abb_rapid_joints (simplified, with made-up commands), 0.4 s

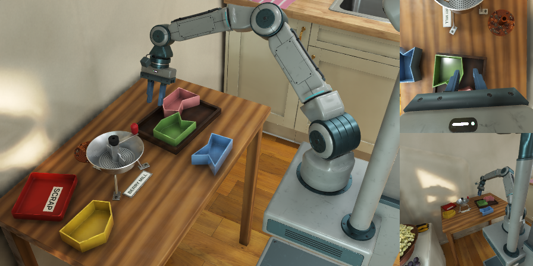R joints 35 52 48 75 -15 67 93, 663 -7 139, -2 37 -93, 100 6 0, 32. Torso joints 516. Base. Camera -61 1025 1051, 36 -67 -65, -88 -47 0
MoveAbsJ [34.6,52.0,47.8,74.8,-15.1,66.7,93.0], v10, fine, tool0;
g_MoveTo 31.5;
Set_torso [515.9];
Set_base [0.0,0.0,0.0];

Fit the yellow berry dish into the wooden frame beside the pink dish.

MoveAbsJ [21.1,55.0,45.2,61.2,-15.9,71.7,101.6], v300, fine, tool0;
